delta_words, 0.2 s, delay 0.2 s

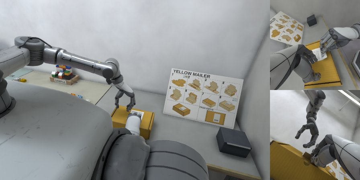R 23 546 628, 14 54 83, 14 -84 52, 0, tips 17 41 134, 25 55 136, 7 56 136, -11 55 131. L -37 516 690, -20 97 -12, -98 -21 -3, 42, tips 14 -22 134, 25 -80 136, 6 -80 135, -11 -80 131. Base. Camera 1437, 3 50 86, 100 -6 0

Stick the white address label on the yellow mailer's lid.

R right 3 up 10 away 3 open 3t499496500i500504500m500505500r500505500 L right 50 down 30 near 13 tipaway 0 open 1t500500500 B500500500
